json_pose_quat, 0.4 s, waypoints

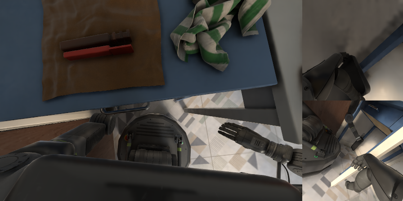R 200 -355 438, 8 19 -98, 38 90 21, 50, tips 15 14 124, 21 79 125, 4 79 125, -13 79 122, -27 82 110. L 636 399 333, 93 29 -24, 29 -96 -2, 96, tips 16 26 116, 22 -117 117, 5 -116 120, -12 -115 118, -29 -110 98. Base. Head 5 55. Camera 303 5 969, 7 5 -100, 7 -100 -5
{"right": {"position": [0.200, -0.355, 0.438], "rotation": [0.021, 0.198, 0.974, 0.103], "gripper": 0.050, "thumb": [0.015, 0.014, 0.124], "index": [0.021, 0.079, 0.125], "middle": [0.004, 0.079, 0.125], "ring": [-0.013, 0.079, 0.122], "little": [-0.027, 0.082, 0.110]}, "left": {"position": [0.636, 0.399, 0.333], "rotation": [0.097, -0.778, -0.110, -0.610], "gripper": 0.096, "thumb": [0.016, 0.026, 0.116], "index": [0.022, -0.117, 0.117], "middle": [0.005, -0.116, 0.120], "ring": [-0.012, -0.115, 0.118], "little": [-0.029, -0.110, 0.098]}, "base": [0.000, 0.000, 0.000], "head": [0.087, 0.958]}

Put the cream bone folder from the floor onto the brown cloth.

{"right": {"ring": [-0.013, 0.080, 0.122]}, "left": {"position": [0.633, 0.396, 0.335], "rotation": [0.097, -0.778, -0.110, -0.611], "thumb": [0.011, 0.008, 0.122], "index": [0.022, -0.095, 0.124], "middle": [0.005, -0.102, 0.122], "ring": [-0.012, -0.103, 0.121], "little": [-0.029, -0.111, 0.098]}, "base": [0.003, 0.004, 0.000]}
